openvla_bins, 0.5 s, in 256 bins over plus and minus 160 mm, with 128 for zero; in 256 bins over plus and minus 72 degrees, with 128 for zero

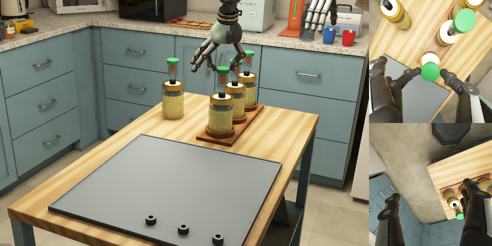R 467 -332 1472, -1 92 40, -67 29 -69, 126, tips 0 -75 145, 23 74 147, 0 74 147, -23 74 147. L 118 -173 1337, -3 80 60, 100 -1 7, 38, tips 0 29 145, 23 -90 138, 0 -27 146, -23 -90 139. Base. Camera 615, 1 -92 -40

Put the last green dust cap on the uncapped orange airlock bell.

128 128 128 128 128 128 255 128 128 128 128 128 128 128 128 128 128 128 128 128 132 130 128 128 128 92 128 134 129 128 127 128 128 120 129 128 128 128 128 128 128
